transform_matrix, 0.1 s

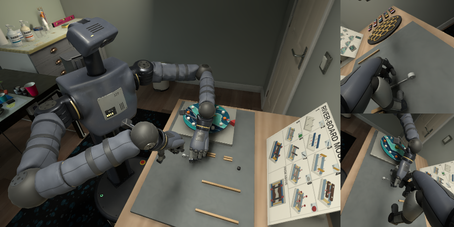R 485 -9 183, 0 0 -100, -10 100 0, 28, tips 16 18 106, 16 77 107, 6 44 74, -10 40 66, -21 39 59. L 482 135 26, -5 -12 -99, -47 88 -8, 27, tips 17 -16 107, 16 -73 108, 6 -44 74, -10 -41 66, -21 -39 60. Base. Camera 816 -305 742, -56 53 -64, 72 69 -5
right matrix: -0.995 -0.099 -0.002 0.485 -0.099 0.995 0.000 -0.009 0.002 0.000 -1.000 0.183; gripper: 0.028; thumb: 0.016 0.018 0.106; index: 0.016 0.077 0.107; middle: 0.006 0.044 0.074; ring: -0.010 0.040 0.066; little: -0.021 0.039 0.059
left matrix: -0.881 -0.469 -0.053 0.482 -0.461 0.879 -0.118 0.135 0.102 -0.080 -0.992 0.026; gripper: 0.027; thumb: 0.017 -0.016 0.107; index: 0.016 -0.073 0.108; middle: 0.006 -0.044 0.074; ring: -0.010 -0.041 0.066; little: -0.021 -0.039 0.060
base: 0.000 0.000 0.000

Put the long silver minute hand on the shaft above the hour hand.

right matrix: -0.995 -0.098 -0.002 0.485 -0.098 0.995 0.000 -0.009 0.002 0.000 -1.000 0.183; thumb: 0.016 0.017 0.106; index: 0.016 0.077 0.108; little: -0.021 0.039 0.060
left matrix: -0.909 -0.408 -0.081 0.465 -0.403 0.912 -0.075 0.130 0.104 -0.036 -0.994 0.028; gripper: 0.024; thumb: 0.017 -0.020 0.106; index: 0.017 -0.073 0.108; ring: -0.010 -0.041 0.067
